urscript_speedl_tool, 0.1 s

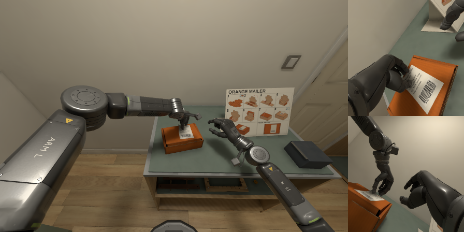R 188 425 422, -53 49 69, -23 -87 44, 13, tips 15 27 124, 15 66 126, 7 43 75, -10 40 66, -21 39 60. L 60 492 491, 0 100 0, -41 0 -91, 23, tips 15 -28 124, 21 -65 125, 4 -65 125, -12 -66 122, -27 -67 109. Base. Head 0 38. Camera 1397, 0 65 76, 100 0 0

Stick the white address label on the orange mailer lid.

speedl(in_tool([-0.118, 0.008, -0.095, 0.00, 0.00, 0.00]), a=5) # right
rq_move(221) # right
set_thumb([0.000, 0.000, 0.000]) # right
set_index([0.000, 0.000, 0.000]) # right
set_middle([0.000, 0.000, 0.000]) # right
set_ring([0.000, 0.000, 0.000]) # right
set_little([0.000, 0.000, 0.000]) # right
speedl(in_tool([0.035, 0.043, 0.035, 0.00, 0.00, 0.00]), a=5) # left
rq_move(194) # left
set_thumb([0.000, 0.000, 0.000]) # left
set_index([0.000, 0.000, 0.000]) # left
set_middle([0.000, 0.000, 0.000]) # left
set_ring([0.000, 0.000, 0.000]) # left
set_little([0.000, 0.000, 0.000]) # left
set_base([0.000, 0.000, 0.00])
set_head([0.00, 0.00])
